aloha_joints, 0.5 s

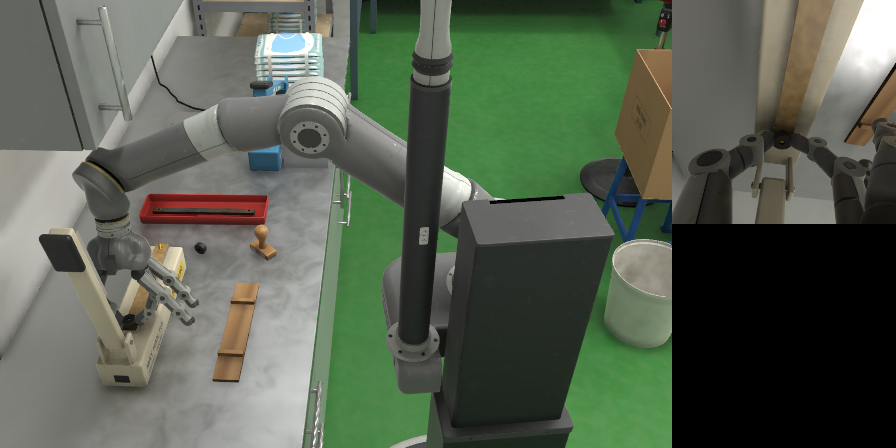R joints -84 45 -6 71 -2 80 138, 104 662 999, -26 0 -97, -1 -100 0, 19, tips 0 -25 174, 30 114 166, 0 18 176, -30 112 167. Torso joints 776. Base. Camera -863 333 1980, 77 -5 -63, -8 -100 -2
[-1.459, 0.792, -0.104, 1.242, -0.040, 1.400, 2.417, 0.13, 0.000, -0.025, 0.174, 0.030, 0.114, 0.166, 0.000, 0.018, 0.176, -0.030, 0.112, 0.167, 0.776, 0.000, 0.000, 0.000]

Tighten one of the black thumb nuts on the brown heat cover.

[-1.543, 0.699, -0.214, 1.418, 0.146, 1.171, 2.880, 0.03, 0.000, -0.010, 0.169, 0.030, 0.098, 0.175, 0.000, -0.002, 0.168, -0.030, 0.102, 0.173, 0.776, 0.000, 0.000, 0.000]
